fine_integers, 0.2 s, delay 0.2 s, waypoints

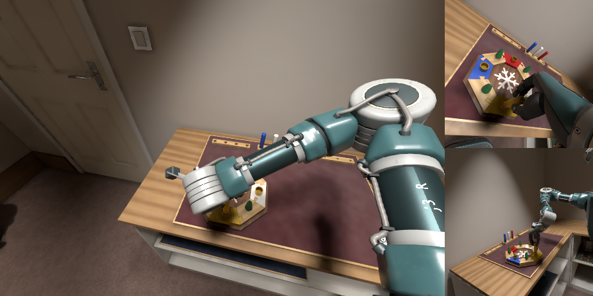R 403 10 132, -3 -2 -100, 91 -42 -2, 15, tips 15 30 124, 24 58 125, 6 64 125, -10 43 56, -22 42 51. Base. Camera 135 2 607, 72 4 -70, 5 -100 0
40327,965,13245,-26423,-16970,550,1548,1451,3038,12417,2380,5797,12496,575,6375,12501,-1041,4278,5618,-2195,4169,5112,0,0,0

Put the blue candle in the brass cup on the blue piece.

40517,889,15433,-26422,-16976,542,4196,1446,1882,12424,2376,7522,12501,667,7540,12506,-1041,4078,6218,-2083,3932,5746,19,83,3
